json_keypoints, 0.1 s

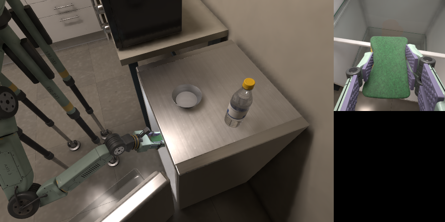R 370 513 632, -13 78 -61, 99 17 0, 48. Camera 790 441 1491, -54 15 -83, 34 94 -6
{"arm": {"points": [385.9, 419.3, 706.1, 336.4, 506.8, 632.2, 403.8, 518.5, 632.5]}}

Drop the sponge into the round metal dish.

{"arm": {"points": [386.4, 418.4, 708.1, 337.3, 506.0, 634.2, 403.7, 517.5, 634.5]}}
